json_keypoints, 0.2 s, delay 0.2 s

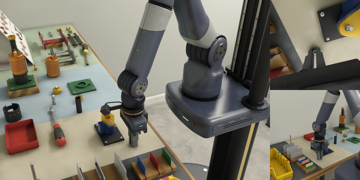R 376 90 874, -1 0 -100, -1 -100 0, 9. Base. Camera 667 758 1519, -35 -78 -52, -91 40 0
{"arm": {"points": [376.9, 89.8, 993.9, 375.9, 104.5, 873.9, 375.7, 75.3, 873.9]}, "base": [0.0, 0.0, 0.000]}

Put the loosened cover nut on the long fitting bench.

{"arm": {"points": [377.1, 89.5, 994.5, 376.1, 111.7, 874.5, 375.9, 67.5, 874.4]}, "base": [-0.1, 0.0, 0.000]}
